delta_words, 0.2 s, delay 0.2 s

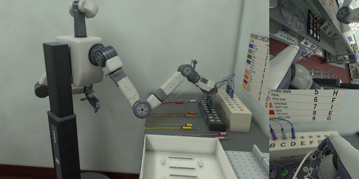R 445 440 1274, 37 84 39, 82 -11 -56, 2, tips 18 34 107, 18 57 108, 7 45 62, -10 43 56, -22 42 51. L -299 576 1449, -24 4 -97, -87 -46 20, 96, tips 15 12 123, 21 -106 124, 4 -106 125, -13 -107 122, -28 -104 102. Base. Camera 591, 0 31 95, 100 -1 0

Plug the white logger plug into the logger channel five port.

R right 4 down 47 near 16 tipaway 6 cw 11 tipleft 3 close 2t501517488i503485490m500499500r500500500l501499500 L right 0 B500500500
